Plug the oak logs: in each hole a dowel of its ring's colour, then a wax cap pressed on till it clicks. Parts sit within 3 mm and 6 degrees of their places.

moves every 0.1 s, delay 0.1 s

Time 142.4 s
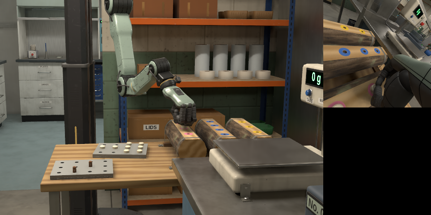C510 R522597659500600499568499427000t522547626i525564627m508552586r487548576e461569750

R499517501i499503503
R499516501501501501500t501499502i500500502m500501499r500501499
Rm500500496r500500496
R499515502501500501500
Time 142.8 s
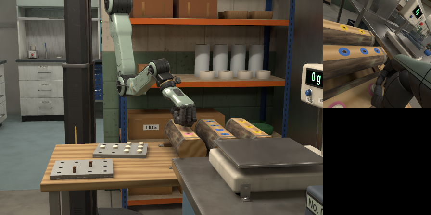C510 R522598658501600499567499426000t522547625i526564627m508553587r487549577e461569750

Rm500500496r500500497
R499513502r500500497
R499504502t500495503i498505503m500500499r500500499
R499493502t500487504i497514504m500500503r500500503
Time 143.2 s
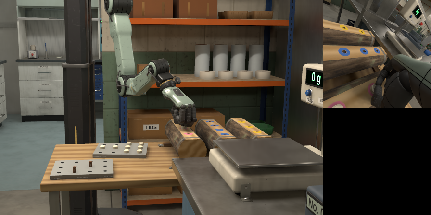C510 R522598659501600500568499426000t522547626i525564627m508553583r487549574e461570750

R498483501t500484503i497519503m500501504r500500506
R494477501t500485503i498515501m500500503
R478480503t500492501m500500504
R461485504t500496499
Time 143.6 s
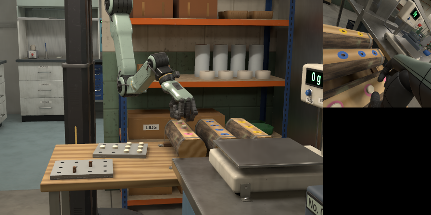C510 R517590660500600500568500426020t522529630i523584631m508553588r487549579e460569749

R451492505500501500500
R448497505
R447501506501501500500
R447503506
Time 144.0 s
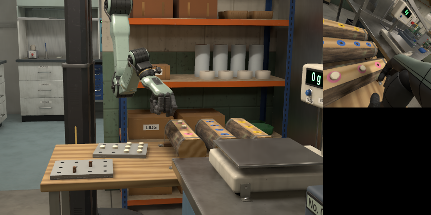C510 R495588662501600499567499426022t522528628i522584631m508553590r487549580e452572755

R447505506501501501500
R447506506
R448508505500501501500
R448511506500502501500
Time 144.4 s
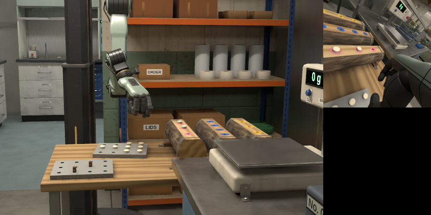C510 R472590665501600499566499425022t522528628i522584631m508553590r487549580e447573761

R449514506
R450518505
R453523504501501501500
R457529504
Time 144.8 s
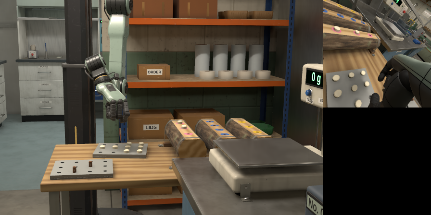C510 R450598667501600500565499424022t522528628i522584631m508553590r487549580e444574765

R466536504500501501500
R475540504500501501500
R486534502
R494525500
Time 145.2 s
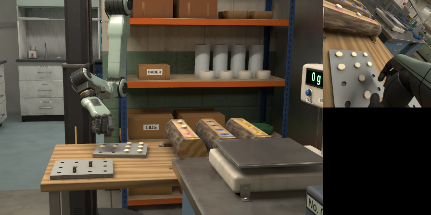C510 R438614669501600500564500423022t522528628i522584631m508553590r487549580e443574768

R498513500
R500504501
hold
hold
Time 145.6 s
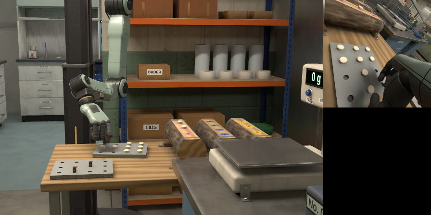C510 R438617669500600500564500423022t522528628i522584631m508553590r487549580e443574769

R502509501t500501500i500498500
R504518502t500505500i501495500
R503518501
R501511500i501495500
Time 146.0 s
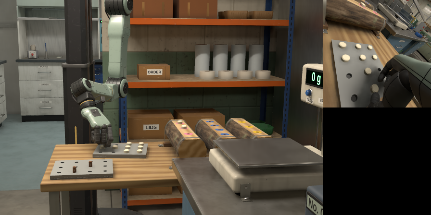C510 R439623669500600500564500423016t522531628i523580631m508553590r487549580e444574770

R500505500t500502500i500495500
Ri500495500
Rt500502500i500496500
Rt500503500i501496500
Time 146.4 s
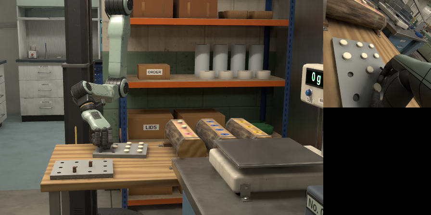C510 R439624669500600500564500423010t522534628i524574630m508553590r487549580e444574770

Rt500504500i500496501
Rt500500499i500500501
Rt500502499i500499499m500499497r500500498
Ri500498499m500499496r500500496
